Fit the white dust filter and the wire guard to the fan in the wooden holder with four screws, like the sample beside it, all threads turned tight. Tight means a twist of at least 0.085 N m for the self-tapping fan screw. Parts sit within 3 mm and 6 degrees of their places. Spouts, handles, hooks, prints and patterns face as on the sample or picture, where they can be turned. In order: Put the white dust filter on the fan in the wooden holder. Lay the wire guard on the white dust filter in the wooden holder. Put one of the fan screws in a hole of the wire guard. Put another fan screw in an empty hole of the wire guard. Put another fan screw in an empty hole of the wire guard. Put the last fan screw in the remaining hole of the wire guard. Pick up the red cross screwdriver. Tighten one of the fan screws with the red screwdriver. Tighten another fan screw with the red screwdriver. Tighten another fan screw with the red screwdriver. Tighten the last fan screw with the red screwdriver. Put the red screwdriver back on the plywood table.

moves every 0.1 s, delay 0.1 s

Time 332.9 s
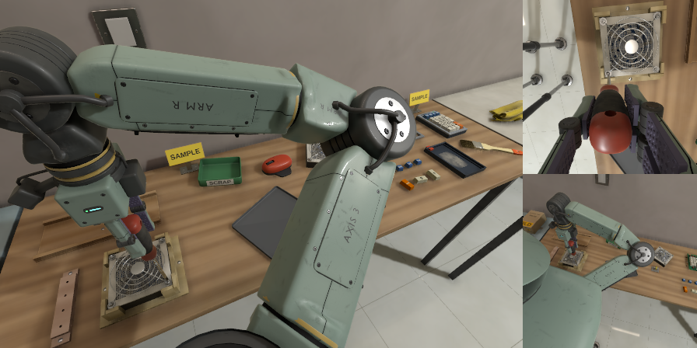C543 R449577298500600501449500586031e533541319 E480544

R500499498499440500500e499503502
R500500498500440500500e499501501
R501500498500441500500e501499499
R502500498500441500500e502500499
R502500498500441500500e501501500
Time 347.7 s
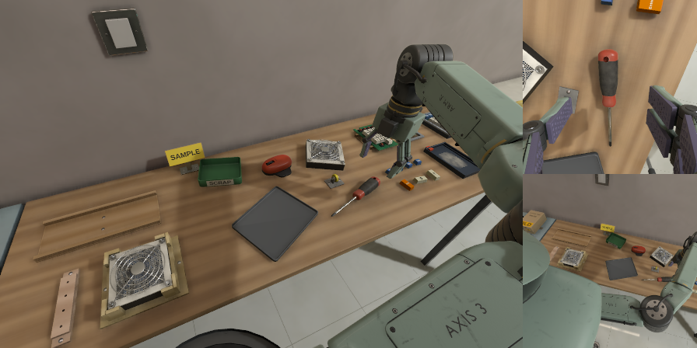C543 R574598369500600500561500420080e572548279 E480544

done
